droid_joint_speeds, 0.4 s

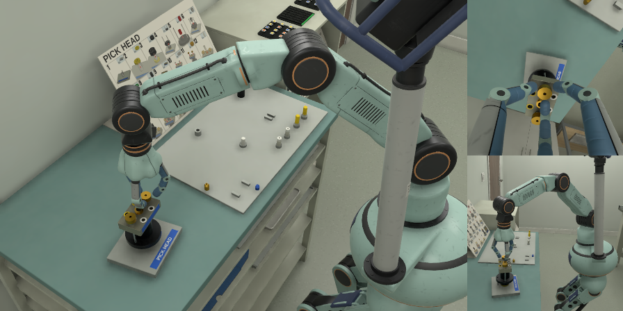R joints -51 39 65 -7 71 -131, 382 472 161, 0 0 -100, -100 -7 0, 31, tips 0 -23 147, 20 12 147, -20 12 146. Torso joints 258. Base. Camera -285 889 1041, 49 -52 -70, -72 -69 1

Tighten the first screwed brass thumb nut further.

[0.00, 0.00, 0.00, 0.01, 0.00, -0.01, 0.85, 0.000, 0.014, 0.000, -0.013, -0.008, 0.000, 0.011, -0.004, 0.002, 0.000, 0.000, 0.000, 0.000]
